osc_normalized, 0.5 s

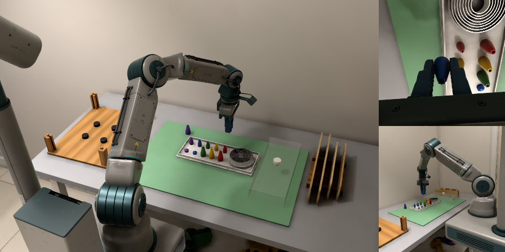R 652 -87 112, 1 0 -100, -100 -6 -1, 21. Base. Camera -516 -505 1026, 72 36 -59, 42 -90 -4

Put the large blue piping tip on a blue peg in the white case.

[-0.440, 0.528, -0.079, 0.000, 0.000, 0.000, 1.00, 0.000, 0.000, 0.000]
